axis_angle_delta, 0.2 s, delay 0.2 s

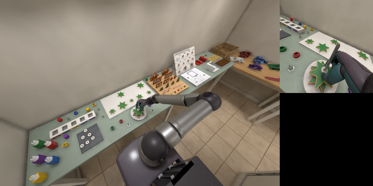R 424 -148 91, -6 37 -93, 99 16 0, 11, tips 15 28 124, 16 63 125, 7 45 62, -10 43 56, -22 42 51. Base. Camera 7 108 890, 55 -36 -76, -55 -84 0

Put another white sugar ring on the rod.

position: 0.0 0.0 -1.4; rotation: -0.88 -0.26 -0.39 0.2; gripper: 0.0; thumb: 0.1 0.9 -0.2; index: 0.2 -1.0 -0.2; middle: 0.0 -0.1 0.1; ring: 0.0 -0.1 0.1; little: 0.0 0.0 0.0
